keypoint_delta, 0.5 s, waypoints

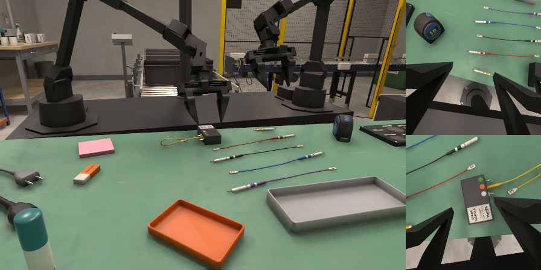R 22 227 683, 15 86 -48, -96 1 -29, 64. L 219 141 765, 19 85 -50, -97 8 -24, 64. Camera 275, 1 37 93, 100 -2 0

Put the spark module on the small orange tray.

R499530497492500495499500503 L500500500500500500500500500
